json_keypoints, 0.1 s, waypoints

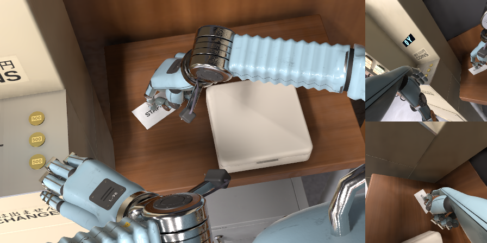R 492 -347 49, -40 -11 -91, 92 0 -40, 0, tips 35 119 86, 32 167 127, 6 63 69, -9 58 62, -21 58 57. L 425 -79 220, 0 0 -100, -100 0 0, 108, tips 16 -23 126, 25 -155 127, 6 -155 127, -11 -156 122, -28 -156 103. Camera 132 60 952, 33 -37 -87, -80 -60 -5
{"right": {"points": [539.7, -334.0, 157.9, 482.8, -346.8, 52.5, 501.1, -346.7, 44.5], "thumb": [34.6, 119.1, 85.6], "index": [31.9, 166.7, 127.3], "middle": [5.9, 62.5, 68.7], "ring": [-9.3, 57.9, 62.5], "little": [-21.3, 57.9, 56.8]}, "left": {"points": [425.4, -79.5, 339.7, 361.3, -79.5, 219.7, 489.3, -79.3, 219.6], "thumb": [16.1, -22.9, 126.4], "index": [24.9, -155.2, 127.3], "middle": [6.5, -155.2, 127.3], "ring": [-11.4, -155.9, 122.4], "little": [-28.0, -155.7, 103.1]}}

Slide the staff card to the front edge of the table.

{"right": {"points": [535.4, -331.1, 156.9, 478.4, -343.7, 51.6, 496.7, -343.7, 43.6], "thumb": [34.7, 119.7, 85.0], "index": [32.0, 167.1, 127.6], "middle": [5.7, 63.0, 68.5], "ring": [-9.5, 57.9, 62.5], "little": [-21.3, 58.1, 56.4]}, "left": {"points": [425.0, -79.3, 339.9, 360.9, -79.3, 219.9, 488.9, -79.2, 219.8]}}
